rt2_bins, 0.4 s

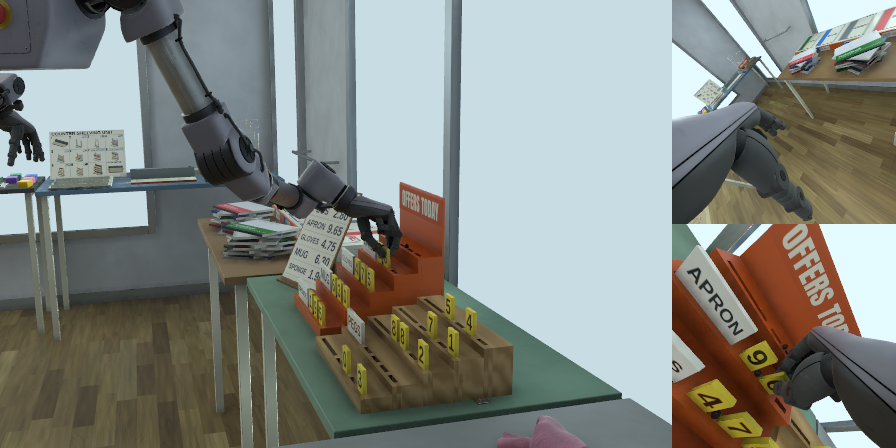R 459 -579 162, -22 -35 -91, 58 -80 17, 0, tips 15 38 123, 21 54 125, 5 53 125, -12 42 56, -28 39 51. L 593 425 346, 0 0 -100, -100 0 0, 96, tips 15 12 123, 26 -105 124, 5 -106 125, -16 -106 122, -40 -102 103. Base. Camera -1168 -868 547, 95 24 -19, 24 -97 -2

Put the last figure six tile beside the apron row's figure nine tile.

0 129 128 127 129 131 128 255 125 114 139 129 135 132 128 135 133 128 129 128 128 129 127 128 128 128 128 128 128 0 128 128 128 128 128 128 128 128 128 128 128 128 128 128 128 128 128 128
